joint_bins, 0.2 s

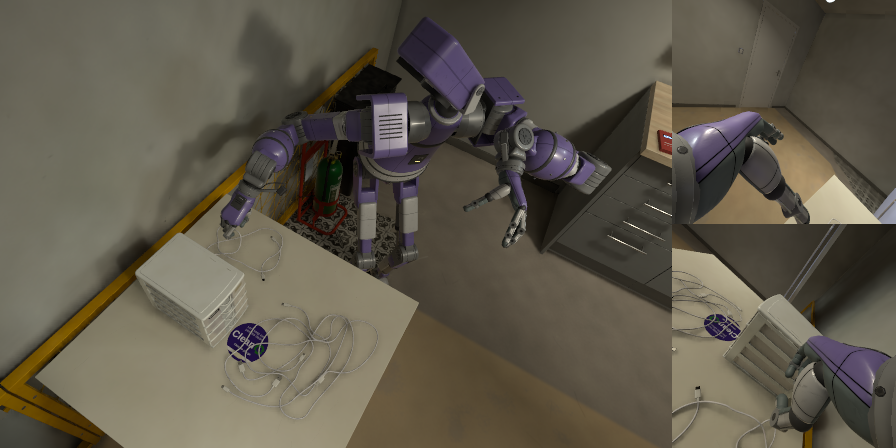R joints -28 31 73 120 46 -71 15, 173 -622 191, -4 -14 -99, 70 -71 7, 16, tips 17 25 106, 17 69 108, 6 44 74, -10 40 66. L joints 117 29 -62 129 -131 92 -45, 467 -56 499, 34 -75 -57, -92 -40 -1, 96, tips 15 12 123, 21 -106 124, 4 -106 125, -13 -107 122. Torso joints 446. Camera 902 -626 1231, -54 24 -80, 25 96 12

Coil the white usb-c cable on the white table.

127 127 128 127 132 132 121 41 128 129 128 128 127 128 128 128 128 128 128 128 128 128 128 128 128 128 128 255 128 128 128 128 128 128 128 128 128 128 128 128 128
